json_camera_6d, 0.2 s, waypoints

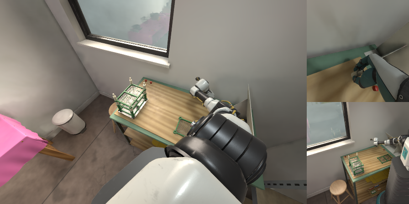R 447 -23 894, 0 62 79, 99 -11 9, 12, tips 15 33 124, 24 59 125, 6 60 125, -10 42 56, -22 41 51. Base. Head -40 52. Camera 754, 0 -62 -78
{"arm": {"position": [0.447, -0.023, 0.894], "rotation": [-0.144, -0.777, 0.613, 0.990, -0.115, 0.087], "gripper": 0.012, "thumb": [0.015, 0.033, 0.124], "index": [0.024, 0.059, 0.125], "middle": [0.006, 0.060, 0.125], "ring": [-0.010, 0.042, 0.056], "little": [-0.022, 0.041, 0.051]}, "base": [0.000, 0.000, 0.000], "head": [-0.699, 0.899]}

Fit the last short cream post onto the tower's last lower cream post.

{"arm": {"position": [0.393, -0.042, 0.895], "rotation": [-0.322, -0.743, 0.587, 0.947, -0.254, 0.198], "gripper": 0.000, "thumb": [0.016, 0.049, 0.119], "index": [0.022, 0.053, 0.123], "middle": [0.006, 0.051, 0.121], "ring": [-0.010, 0.044, 0.055], "little": [-0.021, 0.041, 0.051]}, "base": [0.000, 0.000, 0.000], "head": [-0.698, 0.899]}
